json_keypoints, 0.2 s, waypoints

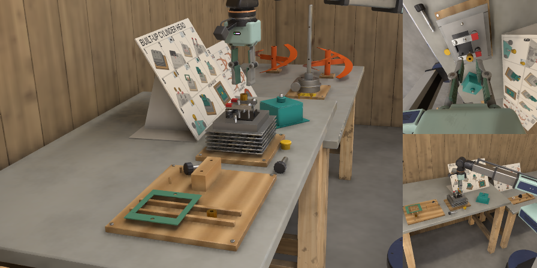R 564 549 163, 0 0 -100, 98 -20 0, 26. Base. Camera 205 1753 446, 35 -88 -32, -94 -35 -4
{"arm": {"points": [564.3, 548.7, 282.6, 541.4, 553.3, 162.6, 586.4, 544.0, 162.5]}, "base": [0.0, 0.0, 0.000]}

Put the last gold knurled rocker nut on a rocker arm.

{"arm": {"points": [564.3, 549.5, 282.2, 541.4, 554.0, 162.2, 586.4, 544.7, 162.1]}, "base": [0.1, 24.3, 0.000]}
